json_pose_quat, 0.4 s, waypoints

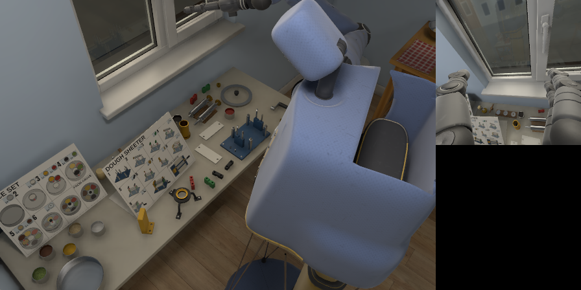R 650 -533 724, 94 0 -34, -11 -95 -31, 152, tips 0 -92 177, 15 90 178, -15 90 178. Base. Camera 2 701 1523, 27 -58 -77, -91 -42 0
{"arm": {"position": [0.650, -0.533, 0.724], "rotation": [0.095, -0.807, 0.135, -0.566], "gripper": 0.152, "thumb": [0.000, -0.092, 0.177], "index": [0.015, 0.090, 0.178], "middle": [-0.015, 0.090, 0.178]}, "base": [0.000, 0.000, 0.000]}

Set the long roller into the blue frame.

{"arm": {"position": [0.649, -0.534, 0.725], "rotation": [0.095, -0.807, 0.134, -0.567]}, "base": [0.009, 0.008, 0.077]}
